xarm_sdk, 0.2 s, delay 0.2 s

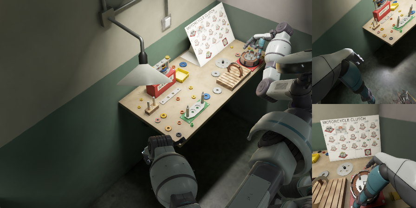R 649 -678 93, 13 54 -83, 93 -36 -9, 85, tips 21 -14 152, 22 130 152, 9 54 93. L 443 449 235, -25 5 -97, -95 17 25, 119, tips 22 14 152, 30 -130 154, 6 -130 154. Base. Camera -99 938 1428, 50 -46 -73, -73 -69 -6
right.set_servo_cartesian([649.1, -677.5, 93.0, -174.0, -33.5, 65.2])
right.set_gripper_position(609)
right.move_thumb(21.0, -13.6, 151.9)
right.move_index(21.5, 129.7, 152.4)
right.move_middle(8.6, 54.3, 92.7)
left.set_servo_cartesian([442.6, 449.1, 234.9, 165.5, 0.1, -100.3])
left.set_gripper_position(850)
left.move_thumb(21.5, 13.6, 151.9)
left.move_index(29.9, -129.7, 153.6)
left.move_middle(5.8, -130.2, 154.5)
base.move(0.0, 0.0, 0.0)

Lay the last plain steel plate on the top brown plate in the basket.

right.set_servo_cartesian([650.2, -572.9, 107.5, -177.4, -42.3, 80.8])
right.move_thumb(21.1, -13.7, 152.0)
right.move_index(21.4, 130.0, 153.2)
right.move_middle(8.6, 54.4, 92.2)
left.set_servo_cartesian([442.7, 449.7, 234.3, 165.5, 0.0, -100.3])
base.move(-0.1, 0.1, 0.0)
